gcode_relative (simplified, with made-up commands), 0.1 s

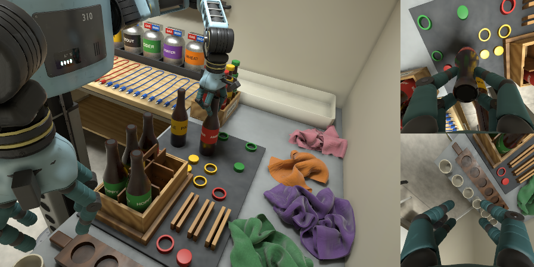R 430 -350 310, 0 0 -100, 64 77 0, 43, tips 19 -29 131, 19 30 131, -19 30 131, -19 -29 131. L 418 221 198, 0 0 -100, -26 -97 0, 23, tips 19 18 130, 19 -21 131, -19 -5 126, -19 6 126. Base. Camera 651 -456 608, -28 76 -59, 90 42 11

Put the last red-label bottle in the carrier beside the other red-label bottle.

T1 G91 G1 X0.0 Y0.4 Z0.1 A0.0 B0.0 C0.0 S42.9
T2 G91 G1 X-3.2 Y-13.9 Z12.9 A-0.1 B0.0 C0.5 S8.1
